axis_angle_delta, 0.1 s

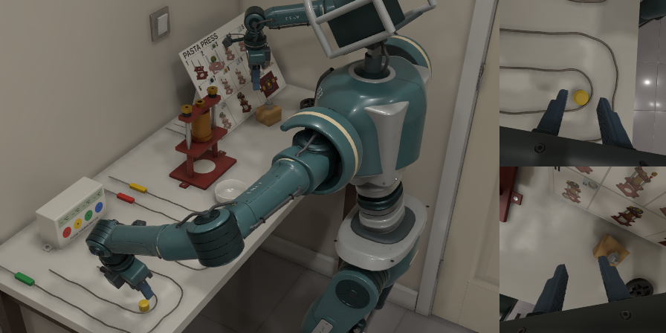R 526 -329 1026, -1 -1 -100, 61 -79 0, 41. L 344 470 914, -6 -34 -94, -99 17 0, 40. Base. Camera -448 1280 2021, 43 -70 -57, -85 -52 0

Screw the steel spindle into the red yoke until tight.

right position: -0.2 -4.2 -2.6; rotation: 0.00 0.00 1.00 13.5
left position: 0.0 0.0 0.0
base: 0.0 0.0 0.0
